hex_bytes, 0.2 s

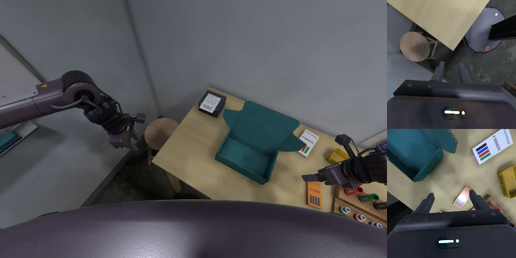R 438 558 162, -4 98 21, 95 -3 31, 88. L -224 553 279, 16 99 0, 0 0 -100, 34. Base. Head 0 58. Camera 1525, 0 85 53, 100 0 0

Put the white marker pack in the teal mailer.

8AE90987779D8079BF33C8027FB802800800800AFE800800800800800
